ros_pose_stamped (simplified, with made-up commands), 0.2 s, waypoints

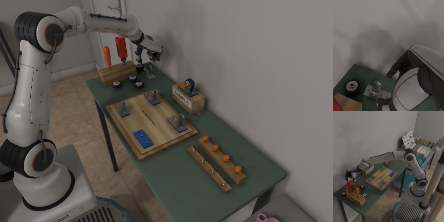R 682 422 103, 0 33 -94, 100 -1 -1, 39, tips 21 25 177, 21 108 178, 9 62 105, -14 57 94, -30 55 84. Base. Camera 185 -621 665, 39 68 -62, 85 -52 -3
pose: {position: {x: 0.6820, y: 0.4216, z: 0.1025}, orientation: {x: -0.701, y: -0.693, z: -0.118, w: 0.121}}
gripper: {position: 0.0392}
thumb: {thumb_x: 0.0214, thumb_y: 0.0247, thumb_z: 0.1767}
index: {index_x: 0.0213, index_y: 0.1085, index_z: 0.1783}
middle: {middle_x: 0.0092, middle_y: 0.0619, middle_z: 0.1050}
ring: {ring_x: -0.0139, ring_y: 0.0569, ring_z: 0.0938}
little: {little_x: -0.0301, little_y: 0.0552, little_z: 0.0843}
base: {forward: 0.0000, left: 0.0000, turn_left: 0.000}

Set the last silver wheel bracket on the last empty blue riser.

pose: {position: {x: 0.6863, y: 0.4366, z: 0.0812}, orientation: {x: -0.698, y: -0.696, z: -0.117, w: 0.122}}
thumb: {thumb_x: 0.0214, thumb_y: 0.0248, thumb_z: 0.1767}
middle: {middle_x: 0.0092, middle_y: 0.0619, middle_z: 0.1045}
ring: {ring_x: -0.0139, ring_y: 0.0570, ring_z: 0.0940}
little: {little_x: -0.0298, little_y: 0.0551, little_z: 0.0842}
